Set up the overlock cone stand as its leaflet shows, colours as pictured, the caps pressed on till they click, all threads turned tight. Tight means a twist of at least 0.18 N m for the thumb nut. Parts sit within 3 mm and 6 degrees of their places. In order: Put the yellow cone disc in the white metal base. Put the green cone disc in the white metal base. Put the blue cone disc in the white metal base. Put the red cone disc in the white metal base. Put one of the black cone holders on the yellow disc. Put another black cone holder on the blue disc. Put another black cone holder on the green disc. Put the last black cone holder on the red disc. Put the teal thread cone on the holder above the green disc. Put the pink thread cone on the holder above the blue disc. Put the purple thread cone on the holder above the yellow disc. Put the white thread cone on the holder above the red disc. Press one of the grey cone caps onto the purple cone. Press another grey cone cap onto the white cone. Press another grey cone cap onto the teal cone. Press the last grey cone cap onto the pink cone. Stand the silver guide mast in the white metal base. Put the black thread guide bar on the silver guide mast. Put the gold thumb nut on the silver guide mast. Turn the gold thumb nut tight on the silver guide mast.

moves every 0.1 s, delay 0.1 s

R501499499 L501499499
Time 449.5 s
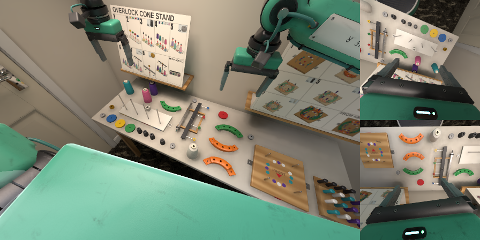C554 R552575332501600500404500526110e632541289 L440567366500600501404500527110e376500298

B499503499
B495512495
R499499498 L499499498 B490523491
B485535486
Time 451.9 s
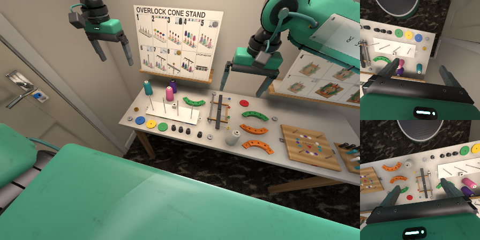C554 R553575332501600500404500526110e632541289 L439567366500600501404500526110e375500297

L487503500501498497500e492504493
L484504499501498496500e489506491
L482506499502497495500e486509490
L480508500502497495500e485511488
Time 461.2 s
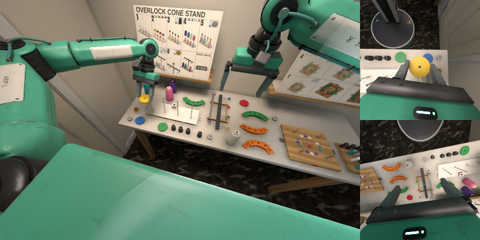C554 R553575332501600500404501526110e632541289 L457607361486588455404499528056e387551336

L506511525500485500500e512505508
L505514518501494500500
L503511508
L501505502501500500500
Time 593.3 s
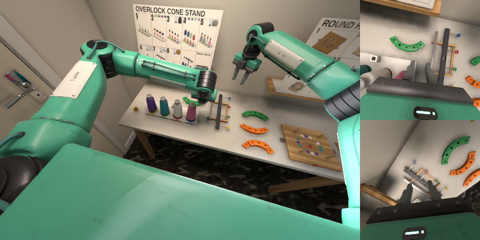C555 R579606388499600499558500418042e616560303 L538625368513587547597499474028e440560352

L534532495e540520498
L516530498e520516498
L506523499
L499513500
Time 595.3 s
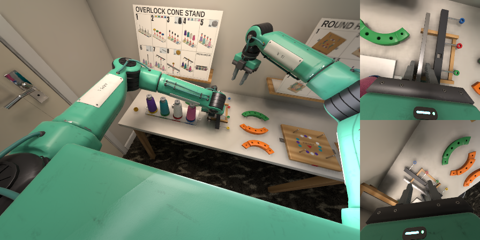C555 R578606388500600500558500418042e616560303 L547647368514587547596499474028e451573351

L500503499
hold
hold
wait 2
L499492499
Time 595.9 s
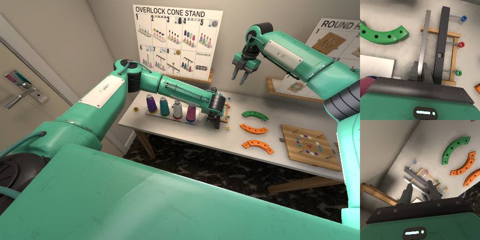C554 R578606388499600500558500418042e616560303 L547648368514587548596499474011e451573351

L497483500499499500500
L490474502492492501500
L481469503484484503500
L472464505477477503500
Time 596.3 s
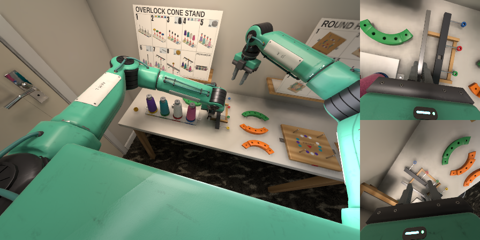C554 R578606388499600500558500418042e616560303 L543639368507592539599499485011e448569352

L466460506472472501500
L463457507469469498500
L463455507469469495500e467494500
R499499499e497499502 L463456507470469491500e461498498
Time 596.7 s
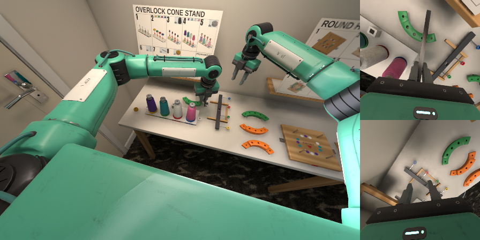C554 R578605388500600500558500418042e616560303 L529622371502600499596498527011e437565352

L462456507471468488500e454503495
L461456507472468484500
L462457506474469481500
L462456507476469478500
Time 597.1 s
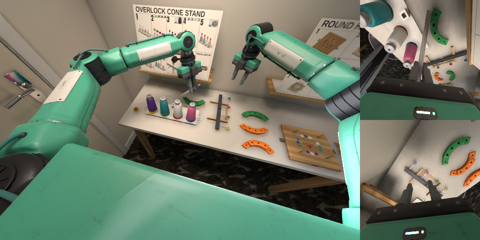C555 R578606388500600500558500418042e616559303 L513605374532589467574498567011e414568348

L463458507479469476500
L464467507482470475500e436516468
L467479506486472475500
L474499504490478480500
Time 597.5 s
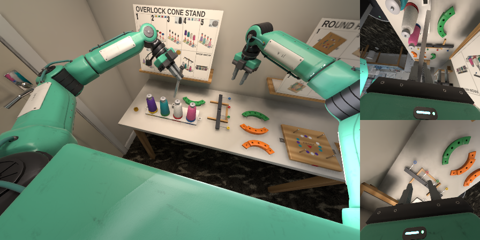C555 R578606388500600500558500418042e617559303 L498591377574561470538499592011e388575335

L484517502494486487500
L493524501497493493500
L498519500
L500511499
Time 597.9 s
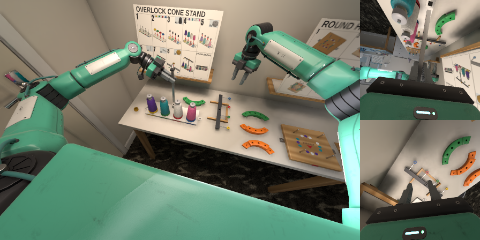C555 R578606388500600500558500418042e617559303 L494599378584549478526500597011e380581327

L501505498
hold
hold
hold
L500499499
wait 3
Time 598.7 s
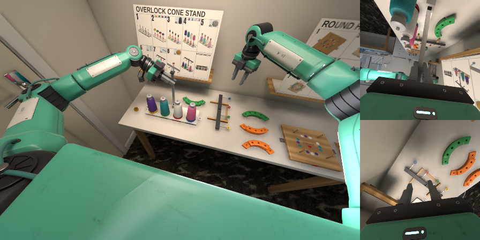C555 R578606388500600500558500418042e617559303 L494601378584550478526500597011e380582327

hold
hold
L502499498
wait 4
L501501499
L501503499
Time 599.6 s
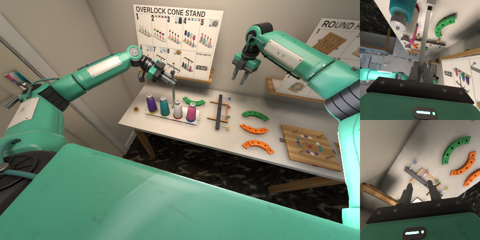C555 R578606388500600500558500418042e617559303 L494601378584550478526500597011e380582327

L500504499
L500505499
L500505499
L501505498
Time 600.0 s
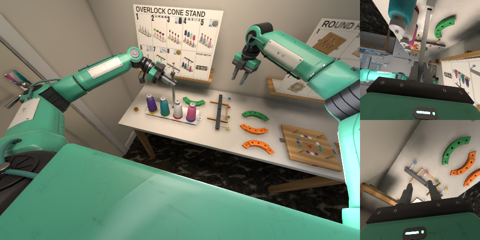C554 R578606388500600500558500418042e617559303 L494603378584550478526500597011e380583327

L501505498
L501505498
L500505498
L500504498
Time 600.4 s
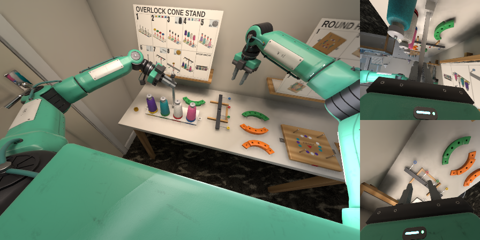C555 R578606388500600500558500418042e617559303 L494606378584550478526500597011e380584327

L500504498e502499502
L501505499
L501505499
L501505499
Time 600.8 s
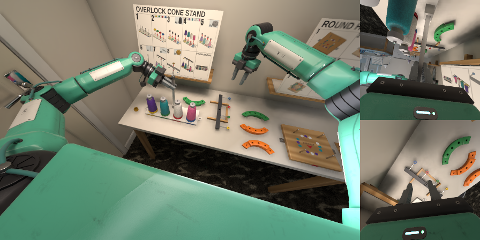C554 R578606388500600500558500418042e617559303 L494609378584550478526500597011e380584327

L500504498
L500504498
L501504498
L501506499
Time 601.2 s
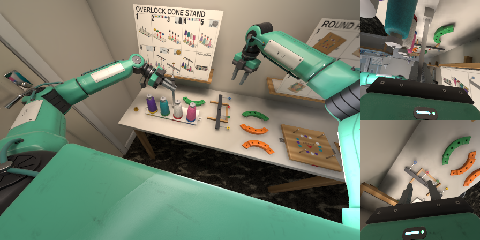C554 R578606388500600500558500418042e617559303 L494610378584550478526499597011e380585326

L501499499
hold
hold
hold
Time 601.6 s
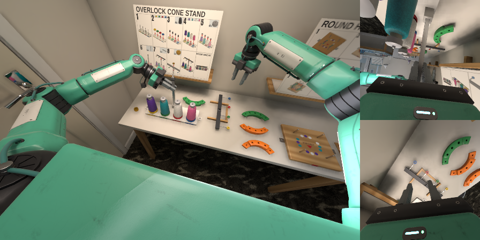C555 R578606388500600499558500418042e617560303 L494610378584550478526500597011e380585326

hold
hold
R496504494500495500500 L501499499499500500518
R491511489500488500500
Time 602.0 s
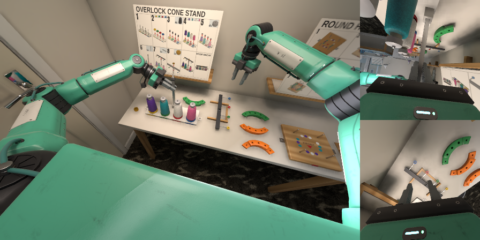C554 R578606388500600500558500419042e617560303 L494610378584550478526500597013e380585327

R484519483500480500500
R479525478500474500497
R473533472500467501500
R471538470500465501500
